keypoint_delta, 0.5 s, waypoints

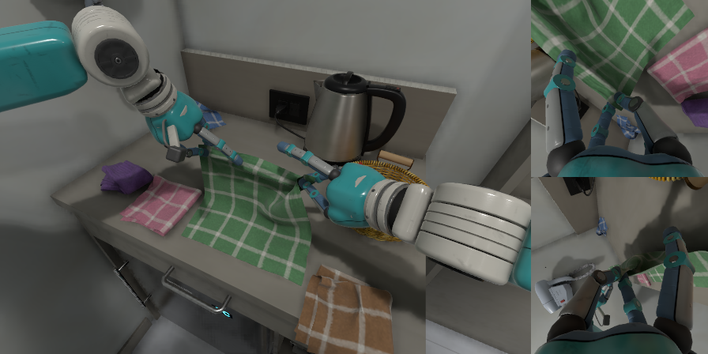R 69 271 296, -51 42 75, -65 38 -65, 0, tips 0 -4 124, 76 0 122, 0 4 127, -75 0 122. L -114 271 380, 28 90 32, -41 42 -81, 0, tips 0 -1 123, 76 0 122, 0 -9 126, -83 0 119. Base. Head 13 41. Camera 533, 0 66 75, 100 0 0

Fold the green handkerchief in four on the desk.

R502508508506509500506509499t500521487i500500500m500466477r500500500 L503513505501498506501497506t500485490i500500500m500527482r498500499 B500500500 E501500
